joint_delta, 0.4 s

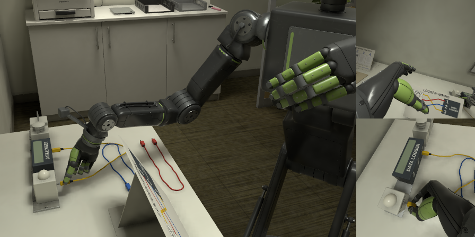R joints 20 28 11 78 4 -83 126, 518 -532 46, 67 5 -74, -50 -71 -51, 4, tips 18 30 124, 17 52 125, 6 45 62, -10 43 56, -22 42 51. L joints 64 22 -15 105 62 -89 56, 527 73 493, 4 -76 -65, -98 9 -17, 96, tips 15 12 123, 21 -106 124, 4 -106 125, -13 -107 122, -28 -104 102. Torso joints 446. Base. Camera 1120 249 719, -75 -49 -45, -56 83 2

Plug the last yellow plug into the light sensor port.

R514499497484494508504497t502520493i504480491m500500500r500500500l501499501 L500500500498500501499500 B500500500
